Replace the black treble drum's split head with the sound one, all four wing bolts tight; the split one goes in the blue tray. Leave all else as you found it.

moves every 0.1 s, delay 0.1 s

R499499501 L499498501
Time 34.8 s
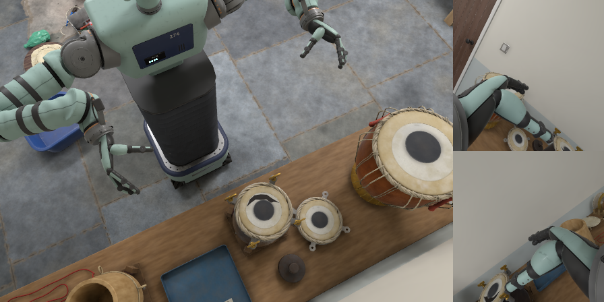C569 R453668304594528478474511404081t513490603i518589604m503590605e347671333 L563667380471513405405505530080t513510603i518411604m503411605e557680500

R499496501 L499496502
R498489502e500493501 L499489502e503503498
R498481503499500500500e500486503 L499481502499500500500e505505495
R499475503e500481503 L498476503e505500494
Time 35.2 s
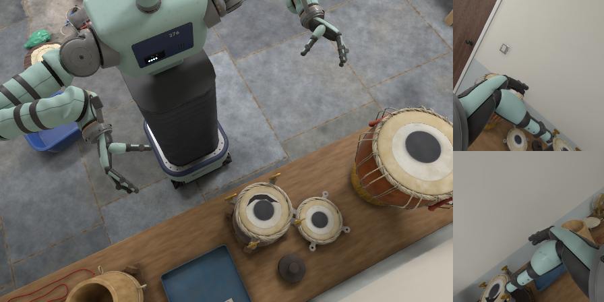C569 R453665304594528478475511404081t513490603i518589604m503590605e347670333 L563663380471513405405505530080t513510603i518411604m503411605e558680499

R499473502e501479503 L498473503e505494493
R499473501e501479503 L499473502e505490493
R499480500e501484502 L499480500e503490495
R499482500e500485502 L500482499e502490496
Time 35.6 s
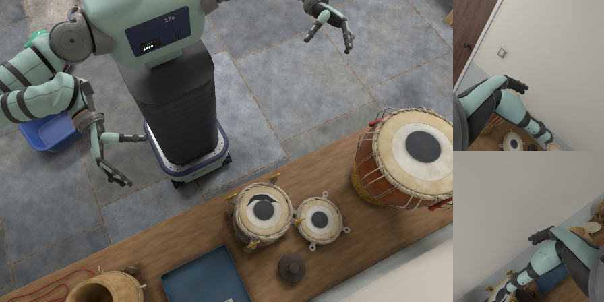C569 R453653305594527478475510404081t513490603i518589604m503590605e347660335 L563652381471513405405505530080t513510603i518411604m503411605e560678497

R499479499e500481503 L500478500e502488496
R499479500e501482502 L499479501e502488496
R500482501e501484502 L499481501e501490496
R500482501e501483502 L500480500e501491494
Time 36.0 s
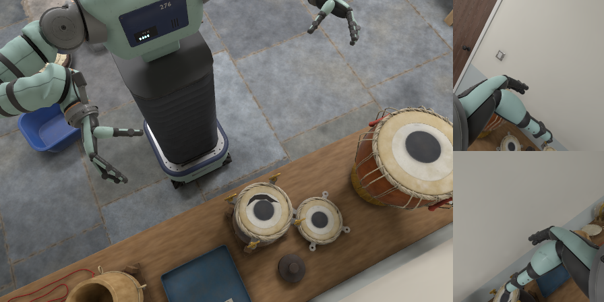C569 R453645305594527478475510404081t513490603i518589604m503590605e348653336 L563644381471513405405506530080t513510603i518411604m503411605e561673495

R499482500e500482502 L500482500e500492494
R499488499501500500500e500486502 L499488500e499497495
Re500494501 L499494500501500500500e499503494
L500498500
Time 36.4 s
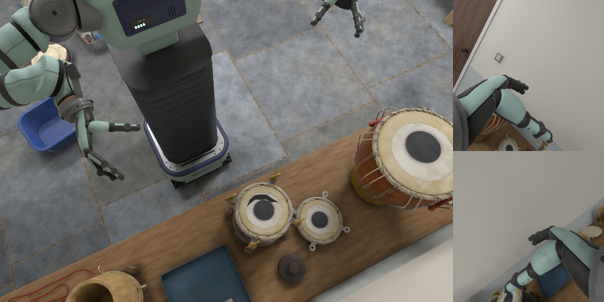C569 R453639304594528478475511404081t513490603i518589604m503590605e348646337 L563638380471513405405505530080t513510603i518411604m503411605e561670492

hold
hold
hold
hold
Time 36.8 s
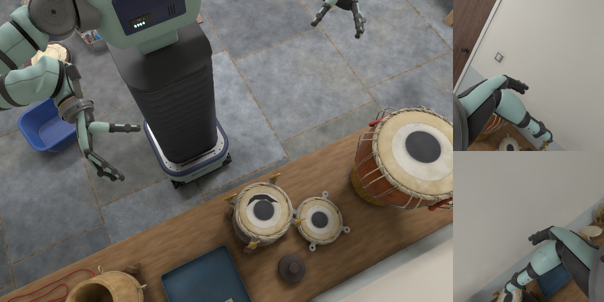C569 R453640304594528479475511404081t513490603i518589604m503590605e348645337 L563638380471514405405505530080t513510603i518411604m503411605e561671491

B507502499
R499498501 B520506498
B534509497
B545512496
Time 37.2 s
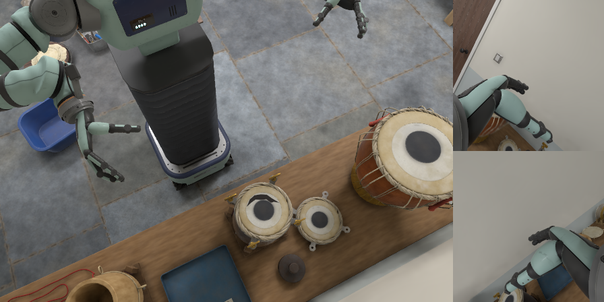C569 R455638302594527478474511404081t513490603i518589604m503590605e350645334 L565637377471513405405506530080t513510603i518411604m503411605e564671488

B551514496
B553514496
B549513496
B540511496
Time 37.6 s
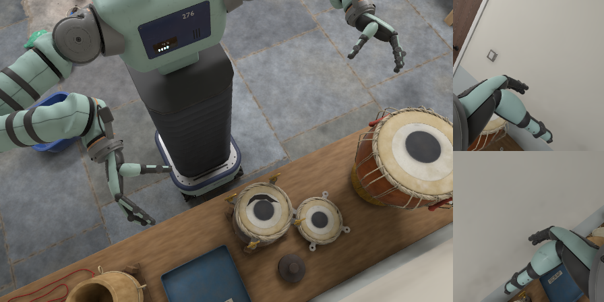C569 R472640281593528477473511404081t513490603i518589604m503590605e364645319 L583639355469514406405505532080t513510603i518411604m503411605e579671470

B528507497
B513503499
hold
hold
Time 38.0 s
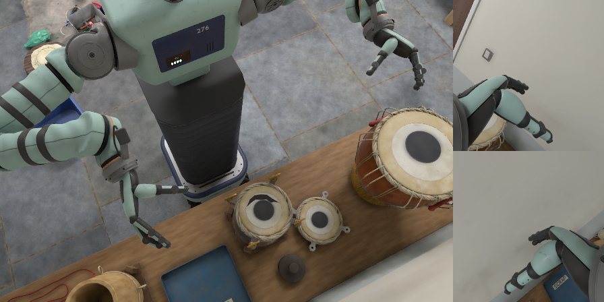C569 R478640274593528476472511405081t513490603i518589604m503590605e371645310 L589638347469514406405505532080t513510603i518411604m503411605e588672460

hold
hold
hold
hold
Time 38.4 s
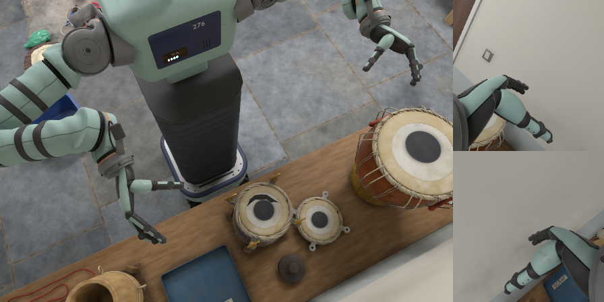C569 R476639275593527476472511405081t513490603i518589604m503590605e372645310 L588638348469513406406505532080t513510603i518411604m503411605e588671459

hold
hold
hold
hold
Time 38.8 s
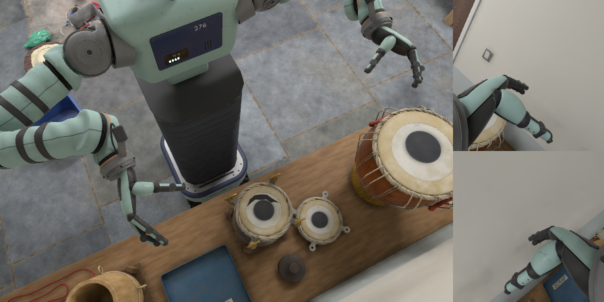C569 R477639275593528476472511405081t513490603i518589604m503590605e372645310 L588638348469513406405505532080t513510603i518411604m503411605e588671459

Lm500503500
Li498500500m500520498
Li496500500m500543483
Li496500500m501546463
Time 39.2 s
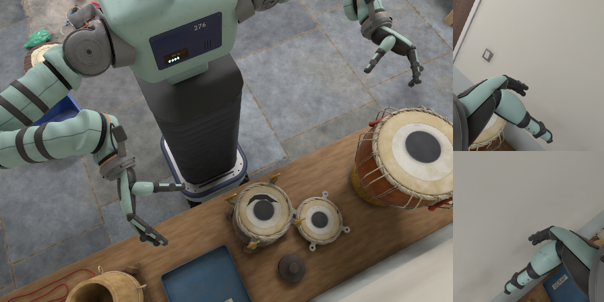C569 R477640274593528476472511405081t513490603i518589604m503590605e372645310 L589638348469514406405505532080t513510603i517411604m503424604e588671459

Li497500500m502529463
Lm501510478
hold
Lm500501495
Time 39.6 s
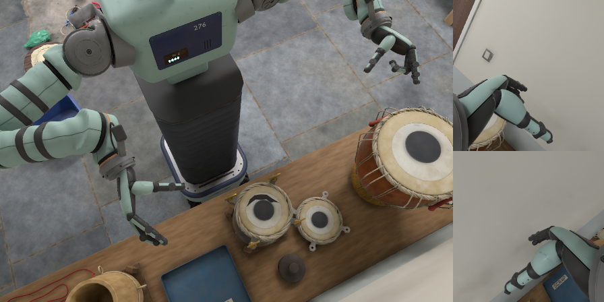C569 R477639275593528476472511405081t513490603i518589604m503590605e372645310 L588638348469513406405505532061t513510603i513411604m505463566e588671459

hold
Rm500497500
Ri498500500m500480498
Ri496500500m500457483
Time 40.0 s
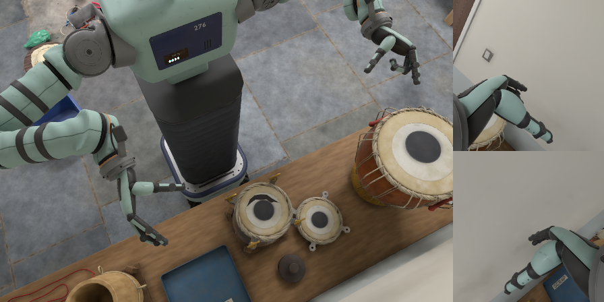C569 R477639275593528476472511405081t513490603i518589604m503587605e372645310 L588638348469514406405505532061t513511603i513411604m505463562e588671459

Ri496500500m502454463
Ri497500500m502471463
Rm502489478
hold
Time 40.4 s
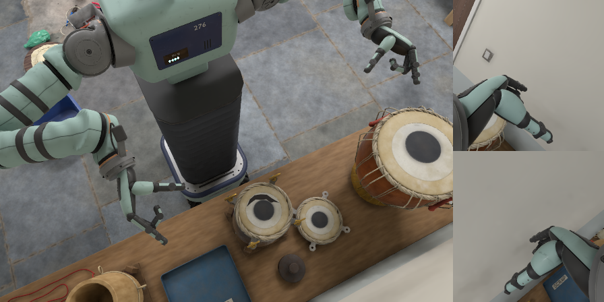C569 R477639275593528476472511405061t513490603i513589604m505538569e372645310 L588638348469514406405505532061t513511603i513411604m505463562e588671459

Rm500499495
Rm500500496
R500499502
R502500504502498499500
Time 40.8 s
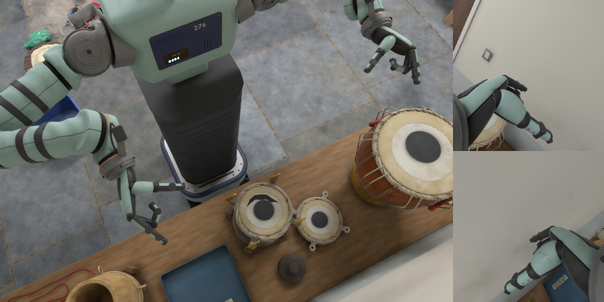C569 R477639275593528476472511405061t513489603i513589604m505537563e372645310 L588638348469514406405505532061t513511603i513411604m505463562e588671459

R505501507505496497500
R508503510508494495500e501499500
R511503515511492494500e502500499
R514503520514490492500e503503498
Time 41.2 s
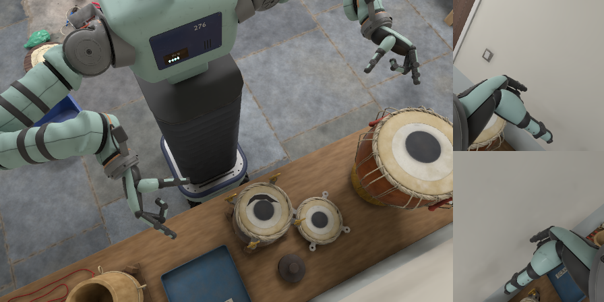C569 R479641277595525483478519404061t513489603i513589604m505537562e372646309 L588638348469514406405505532061t513511603i513411604m505463562e588671459

R516503524518488490500e503503498
R517500527522487488500e502502498
R518497531525486486500e503504497
R517492535529485484500e502502498
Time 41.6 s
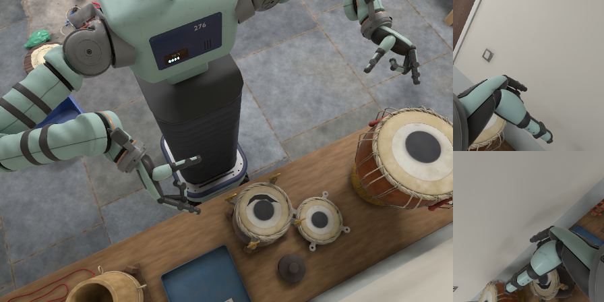C569 R488641290599509508503551414061t513489603i513589604m505537562e374647308 L588638348469514406405505532061t513511603i513411604m505463562e588671459

R515487537533484482500e504504498
R513480536537484481500e504506497
R510474534542485480500e504504497
R506467529545486478500e506505497
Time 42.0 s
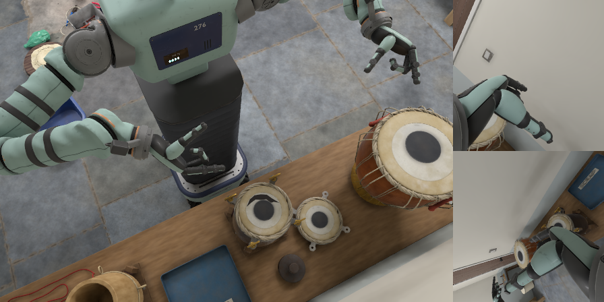C569 R495634306592472525537581455061t513489603i513589604m505537562e376649307 L588638348469513406405505532061t513511603i513411604m505463562e588671459

R503463521549487478500e506507496
R500460511552487478500e506506496
R496459499555489478500e507508496
R494463487558491479500
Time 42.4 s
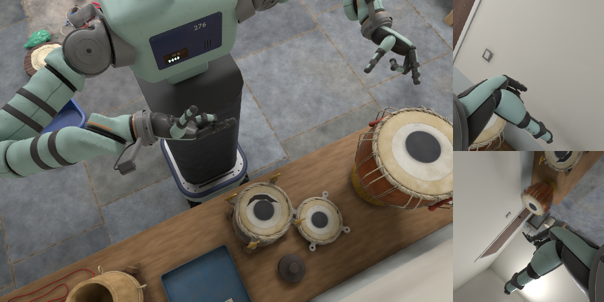C569 R496619313575435507563575519061t513489603i513589604m505537562e378650305 L588638348469514406405505532061t513511603i513411604m505463562e588671459

R493471477559493480500
R493479467560495482500e507507496
R493491459561497484500e509510496
R494506456561499485500e509510496
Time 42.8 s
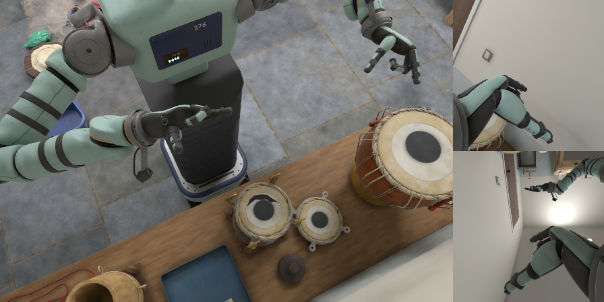C569 R493606301557434450572511568061t513489603i513589604m505537562e381653304 L588638348469514406405505532061t513511603i513411604m505463562e588671459

R496520457560501488500e509508496
R497531461559503491500e509508496
R497541468557506494500e508505497
R497549477554507497500
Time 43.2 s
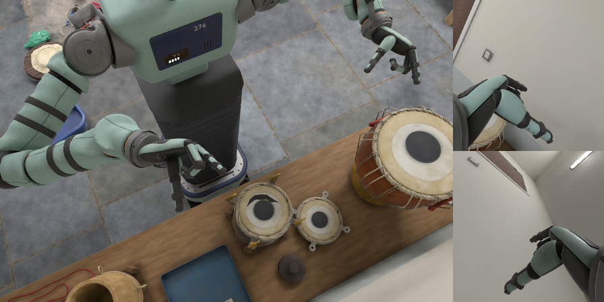C569 R491618278548501412568436536061t513489603i513589604m505537562e385657302 L589638348469514406405505532061t513511603i513411604m505463562e589671459

R497553487551508500500
R495555497547508504500
R493552505543508506500
R492548511538508508500e508503496
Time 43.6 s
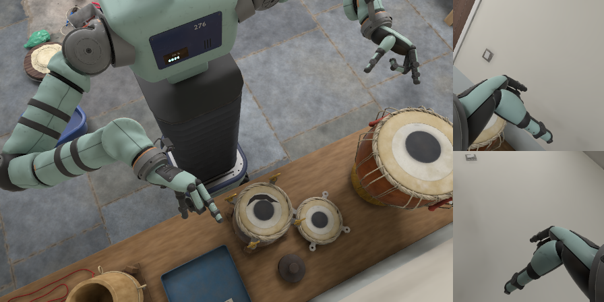C569 R489645274537563432569432475061t513489603i513589604m505537562e388659301 L588638348469514406405505532061t513511603i513411604m505463562e588671459

R491543516534507510500e509505496
R489537519530506511500e508503497
R488531520525505511500e506501498
R488526521522504511500e506501498
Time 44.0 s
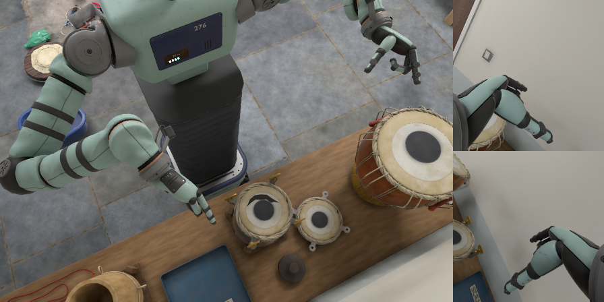C569 R485664282521592468572463441061t513489603i513589604m505537562e390661300 L589638348469514406405505532061t513511603i513411604m505463562e589671459

R489520520518503510500e506501498
R490515517514502509500e505501499
R491512514512502508500e504501498
R492508511509501506500e503500499
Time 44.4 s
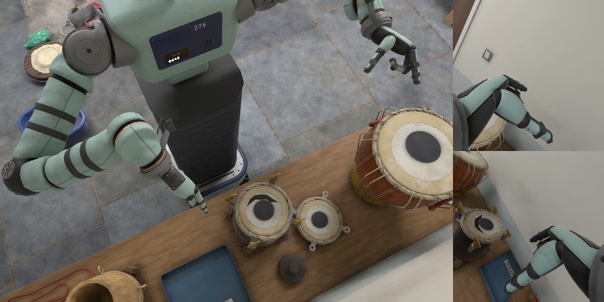C569 R480674291506599492573490432061t513489603i513589604m505537562e392662299 L588638348469513406405505532061t513511603i513411604m505463562e588671459

R494505508506500504500e502500500
R496501505503500503500e502499499
hold
hold
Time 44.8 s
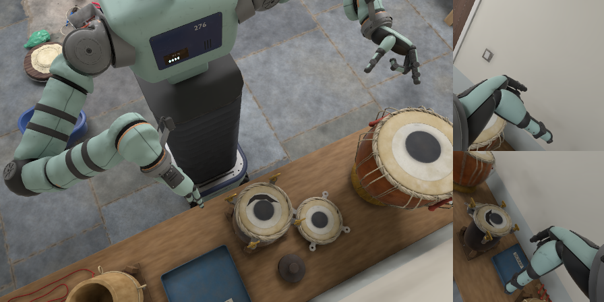C569 R478676294500600500573500431061t513489603i513589604m505537562e393662299 L588638348469514406405505532061t513511603i513411604m505463562e588671459

hold
R499499501
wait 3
R498498501
hold
hold
R501500501t500501500i500499500 L496503497501499500500t500499500i500501500
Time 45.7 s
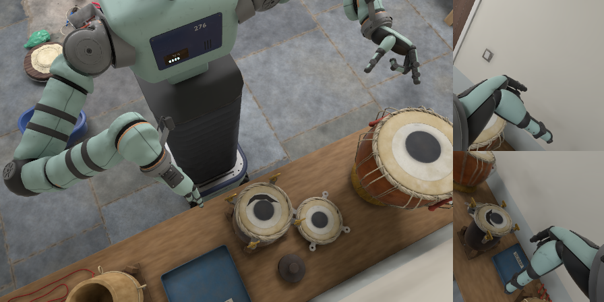C569 R478676294500600500573500431061t513489603i513589604m505537562e393662299 L589638348469513406405505532061t513511603i513411604m505463562e588671459

R503501502t500507501i500493501 L492510492503498500500t500493501i500506501
R505503503t500512501i500488501 L488518485505497499500t500488501i500512501
R508506503t500515501i500485501 L484525479507497499500t500485501i500515501
R511508503t500513500i500486500 L480532474510498499500t500487500i500513500
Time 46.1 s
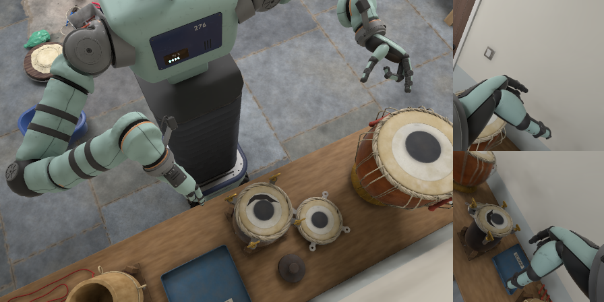C569 R479677295500600499573500431054t513494604i513584605m505537562e395663298 L587642345471516406405504530054t513506604i513416605m505463562e591671455

R513510504t500512500i500489500 L477538471513499498500t500488500i500511500e511509458
R516512505t500506500i500495500 L475539469514502498500t500493500e507517453
R518514505t500505500i500496500 L473537467515506497500t501478496i501522496m501500498e506511453
R519515506t501519497i501481497m500500498 L470535468517510496500t500498500i500501500m501500500
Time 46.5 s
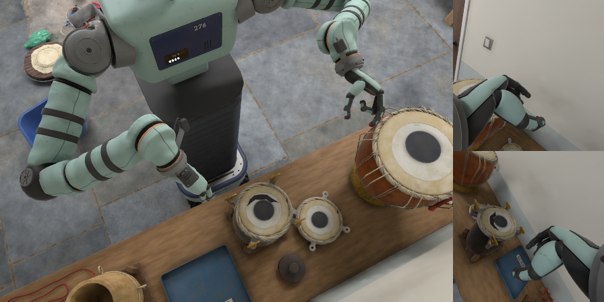C569 R486682296500600500573500431029t513511605i513567605m505537562e401666297 L576660331473534410404501529028t513489605i513433605m505463562e595674438

R519516507t500499500i500498500m499500500 L467533468517514495500t501485497i501513497m500500499
R517516506t500497500i500504500m500500501 L465530468516518493500t499508501i499491501m500500501
R514516505m500500501e515518505 L463528468516521492500
R511515504 L461527468515524490500
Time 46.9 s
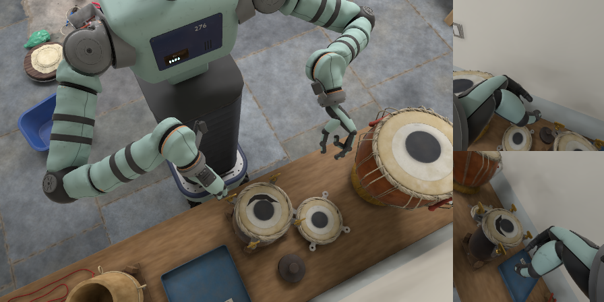C569 R495690299499600500573500431021t513515604i513561605m505537562e410672297 L562677316461557428412500548011t513477603i513444604m505463561e596677418

R509515503 L461527468514527488500i500496501
R506513503 L462528468513529487500
R504510502 L465528469511529486500
R502508502 L470525474508527486500
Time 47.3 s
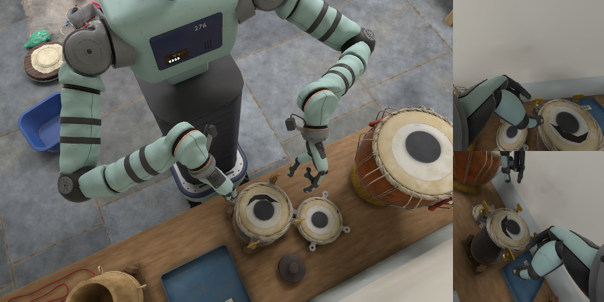C569 R499697300499600500573500431025t513513604i513565605m505537562e414678300 L545691302452578461437500578025t512487604i513434605m505463562e592676398

R500506502 L476522480506523488500
R499503501 L484515487504516492500
R499501501501500500500 L491509492502511495500
L496503497
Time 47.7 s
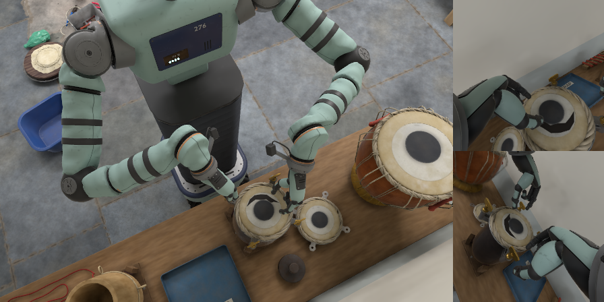C569 R500701300500600500573500431025t513513604i513565605m505537562e414681301 L534702293458590486467500594026t512487604i513434606m505463562e586675384

L499500500
hold
hold
hold
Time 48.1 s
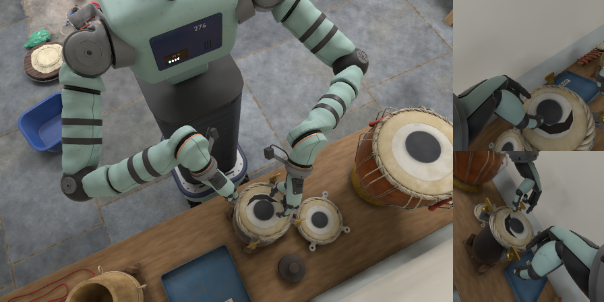C569 R500701300500600501573501431025t513513604i513565605m505537562e414681301 L534703292459590488471500596026t512487604i513434606m505463562e585675382

R499499501
L499497501
L499497502
hold
hold
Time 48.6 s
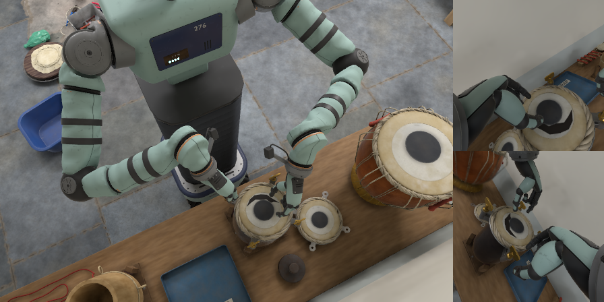C569 R500701300500600501573501431025t513513604i513565605m505537562e414681301 L534703292459590488471500596026t512487604i513434606m505463562e585675382

hold
R501512501500501500500 L500503500500501499500
R503524501500502500500 L500508500
R504520502 L500513500
R505511503 L500517500
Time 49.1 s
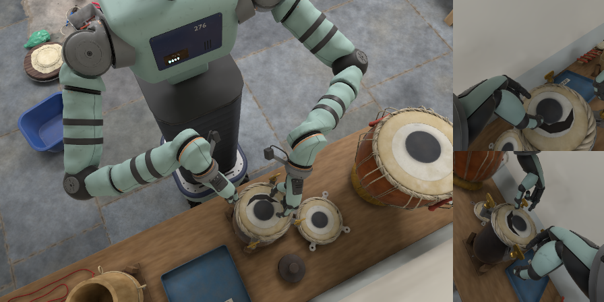C569 R500707300500600501572501430025t513513604i513565605m505537562e414684302 L534705292460591488472500596026t512487604i513434606m505463562e584676383

R506504510 L500516500
R505500517 L500513501500501500500
R497498518 L500509501
R487498518 L499506502
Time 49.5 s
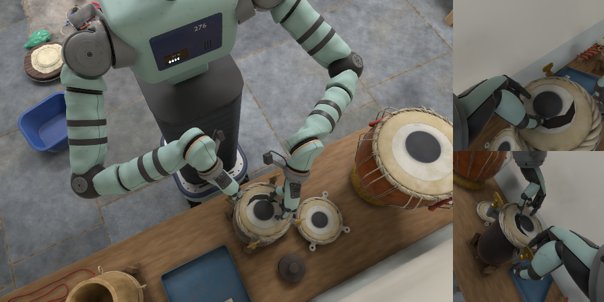C569 R503710303500600501571501430026t513513604i513565605m505537562e416687304 L534712292460591489473500596026t512487604i513434606m505463562e583680384

R480499510
R479499498i500495500
R485499488500500500500i500494500
R493499481i499495500 Li499502500
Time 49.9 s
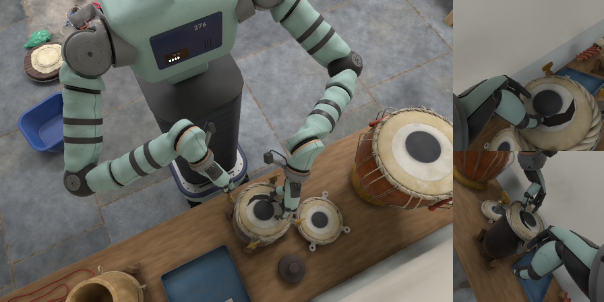C569 R496710308500600500572500430027t513513604i513567605m505537562e410687305 L534712292459591488473500596025t513486604i513433606m505463562e583680384

R503499479 Lt499502501i499502499
R512499482
R518499491i499504501 Li499503499
R521499501i499506501e522504500 Lt498502501
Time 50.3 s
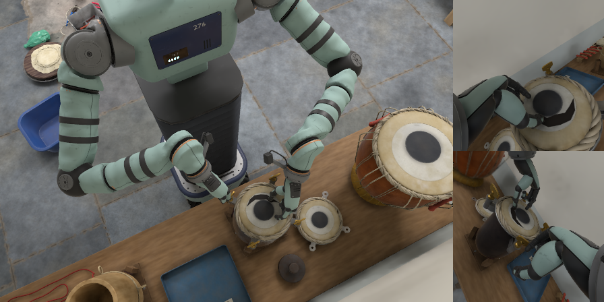C569 R497710300500600500572500430022t513513604i513559605m505536562e409686304 L534712292459591489473500596024t513486604i513434605m505463562e583680384

R516499511i499507501 Lt498503501
R507498519i500506500 Li499500501
R496498521 L498506501i500499501
R487498519
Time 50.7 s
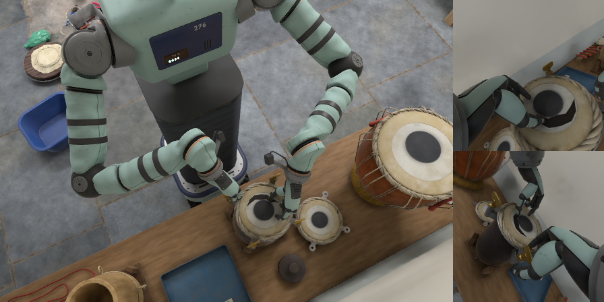C569 R503710302500600500571500430026t513513604i511566606m505536562e416687304 L534712292459591490473499596024t514487605i512436605m505463562e583680383

R481499511
R479499500i502494500 Li500498500
R484499488i501492500 Lt496502499i499497500
R491499480i500493500
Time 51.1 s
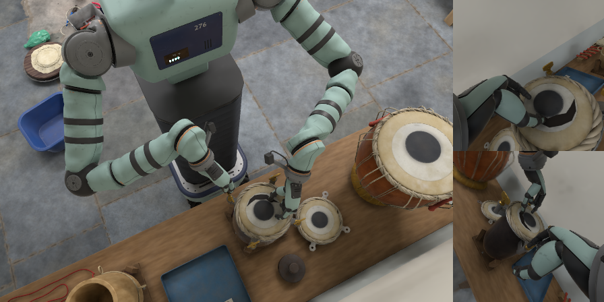C569 R496710308500600500572500430028t513513604i513571606m505536562e410688305 L534712292459591489473500596024t514486605i513436605m505463562e583680384

R502499479
R512499482 Lt496503500
R519499491i499502500 Li500497501
R521499500i499505500 Li501497501
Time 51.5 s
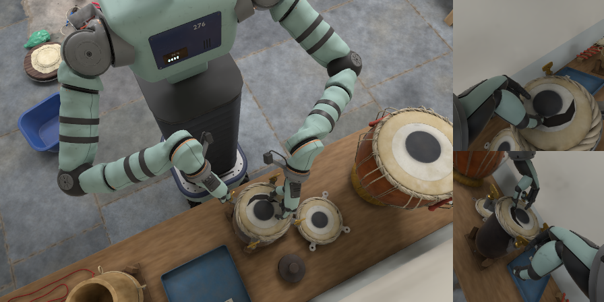C569 R496709300500600500572500430023t513513604i514560605m505536562e409686304 L534712292460591488473500596024t513486604i512435605m506463562e583680384

R516499511i499506500
R508499519i500506500 Lt497503500
R497499521i501504500 L498506501500500500500t496502500i500496500
R488498519i501500500 Li500495500
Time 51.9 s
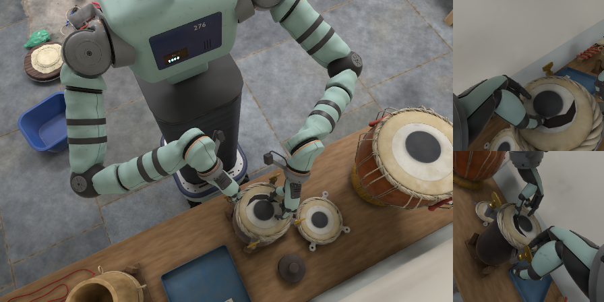C569 R503709303500600500571500430027t513513604i511567605m505536562e416687304 L534712292459591488473500596025t513488604i513436605m505463562e583680384

R481498511i501497500
R479499500i501494500
R484499489i500492500 Li499496500
R492499481i500493500
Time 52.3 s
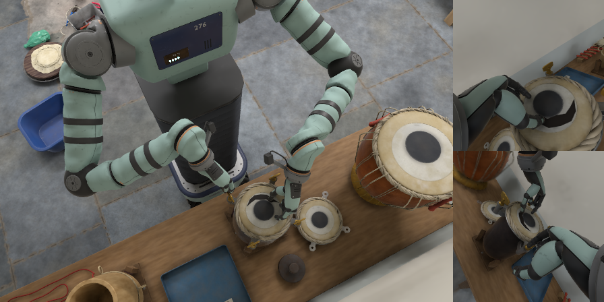C569 R497709308500600500571500430029t513513604i513571605m505536562e410687304 L534712292459591488473500596025t513487604i513434605m505463562e583680384

R502500479i499496500
R512499482
R518499490 Lt496503501
R521500500i499505500 Li500499500
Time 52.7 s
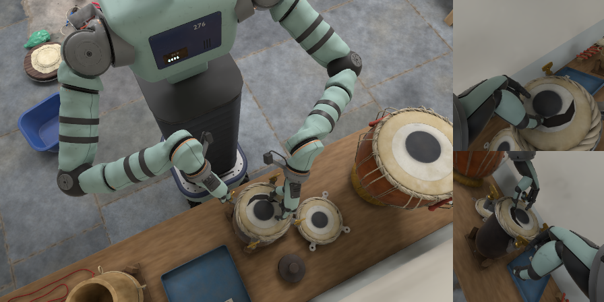C569 R497709300500600500572500430023t513513604i513559605m505536562e409686304 L534712292459591489473500596026t512486604i513433605m506463562e583680383

R516499511i499507500 Lt499496500i500505500
R508498519i500507500e513506503 Lt501486498i501515498m500500498
R497499522 L499506502t502476494i503524495m500500497
R488499520 Lt502473493i503524493
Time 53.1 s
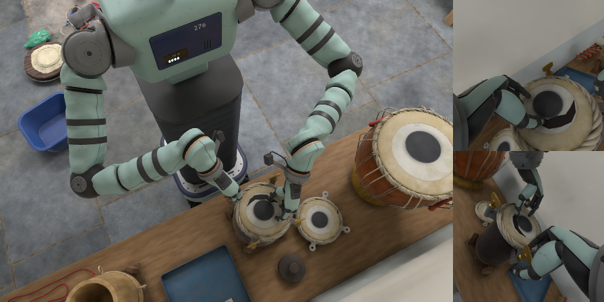C569 R503709303500600500571500430027t513513604i511568605m505536562e416687304 L534712292459591489473499596025t513487605i513435605m506463562e583680383

R481498510i501497501 Lt498504501i499489502m500500502
R479499500i501494501 Lt496519503
R483499490i501493500 Lt495526504i497480504
R491499482i500493500 Lt495522502i498483502
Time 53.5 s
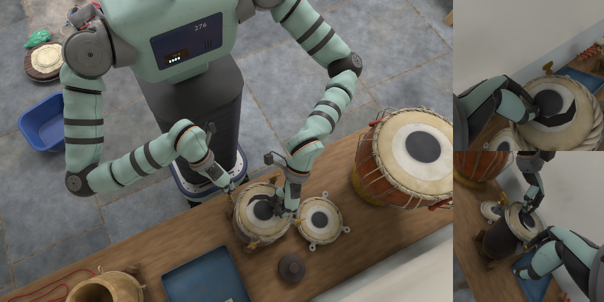C569 R497709307500600500571500430029t513513604i513572605m505536562e411688305 L534713292459591489473500596001t516471602i515450602m506463561e583681384

R502499479i499496500 Lt495518501i498486501
R512500481 Lt496515500i499488500
R519500490i498502500 Lt495512499i499492500
R521499501i499505500 Lt495510499
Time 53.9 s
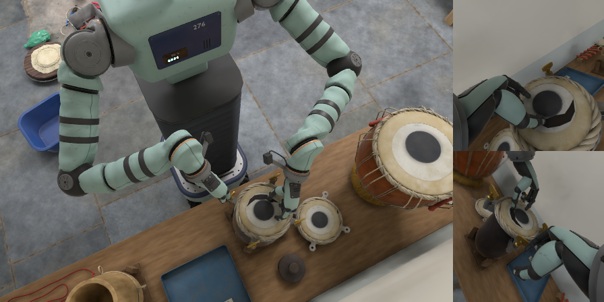C569 R496709300500600500572500430023t513513604i514559605m505536562e409686304 L534712292459591488473500596029t514489605i512431605m506463562e583680384

R516499512i499506500 Li500498500
R509498519i500506500 Lt495505500i500499501
R498498521i500504500 Lt494504500
R489499518 Lt494502500i499500500
